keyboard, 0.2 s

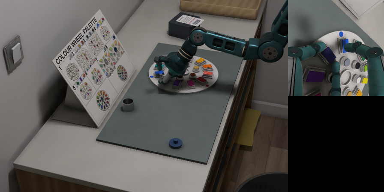R 55 1070 1632, -43 76 48, 39 -32 86, 48, tips 0 -34 152, 25 14 151, -29 17 153. Base. Camera 1121, -1 58 81, 100 3 0

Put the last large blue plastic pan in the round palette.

> a6 r14 s7 k2 e2 j1 z18 thumb 0 -2 0 index 3 2 0 middle -2 1 0
